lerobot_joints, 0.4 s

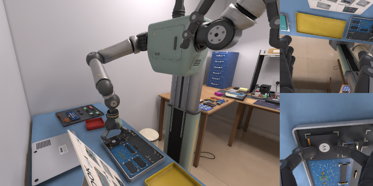R joints 69 24 -108 100 -67 -22 -13, 399 -89 22, -2 0 -100, -100 4 2, 32, tips 0 -28 129, 23 100 131, 0 22 130, -23 102 129. L joints -5 138 21 117 -74 47 -135, 412 364 513, 0 0 -100, 0 -100 0, 126, tips 0 76 145, 23 -74 147, 0 -74 147, -23 -74 147. Torso joints 852. Base. Camera 690 464 482, -62 -73 -28, -77 64 3
{"right_j1.pos": 69.4, "right_j2.pos": 23.9, "right_j3.pos": -108.0, "right_j4.pos": 100.0, "right_j5.pos": -67.3, "right_j6.pos": -22.1, "right_j7.pos": -13.1, "right_grip.pos": 25, "right_thumb_x.pos": 0.0, "right_thumb_y.pos": -27.6, "right_thumb_z.pos": 128.8, "right_index_x.pos": 23.0, "right_index_y.pos": 100.2, "right_index_z.pos": 131.3, "right_middle_x.pos": 0.0, "right_middle_y.pos": 21.7, "right_middle_z.pos": 130.4, "right_ring_x.pos": -23.0, "right_ring_y.pos": 102.4, "right_ring_z.pos": 129.0, "left_j1.pos": -4.9, "left_j2.pos": 138.1, "left_j3.pos": 21.3, "left_j4.pos": 116.6, "left_j5.pos": -73.9, "left_j6.pos": 47.3, "left_j7.pos": -134.5, "left_grip.pos": 100, "left_thumb_x.pos": 0.0, "left_thumb_y.pos": 75.7, "left_thumb_z.pos": 144.9, "left_index_x.pos": 23.0, "left_index_y.pos": -74.1, "left_index_z.pos": 146.5, "left_middle_x.pos": 0.0, "left_middle_y.pos": -74.1, "left_middle_z.pos": 146.5, "left_ring_x.pos": -23.0, "left_ring_y.pos": -74.1, "left_ring_z.pos": 146.5, "t1.pos": 852.1, "forward.pos": 0.0, "left.pos": 0.0, "turn_left.pos": 0.0}

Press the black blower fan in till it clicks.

{"right_j1.pos": 68.3, "right_j2.pos": 23.1, "right_j3.pos": -110.2, "right_j4.pos": 97.1, "right_j5.pos": -63.6, "right_j6.pos": -22.3, "right_j7.pos": -15.5, "right_grip.pos": 9, "right_thumb_x.pos": 0.0, "right_thumb_y.pos": -23.3, "right_thumb_z.pos": 128.8, "right_index_x.pos": 23.0, "right_index_y.pos": 102.8, "right_index_z.pos": 128.9, "right_middle_x.pos": 0.0, "right_middle_y.pos": 16.8, "right_middle_z.pos": 130.4, "right_ring_x.pos": -23.0, "right_ring_y.pos": 102.0, "right_ring_z.pos": 129.5, "left_j1.pos": -5.5, "left_j2.pos": 138.4, "left_j3.pos": 21.4, "left_j4.pos": 116.1, "left_j5.pos": -73.7, "left_j6.pos": 47.4, "left_j7.pos": -134.7, "left_grip.pos": 100, "left_thumb_x.pos": 0.0, "left_thumb_y.pos": 75.7, "left_thumb_z.pos": 144.9, "left_index_x.pos": 23.0, "left_index_y.pos": -74.1, "left_index_z.pos": 146.5, "left_middle_x.pos": 0.0, "left_middle_y.pos": -74.1, "left_middle_z.pos": 146.5, "left_ring_x.pos": -23.0, "left_ring_y.pos": -74.1, "left_ring_z.pos": 146.5, "t1.pos": 851.3, "forward.pos": -0.1, "left.pos": 0.1, "turn_left.pos": 0.0}
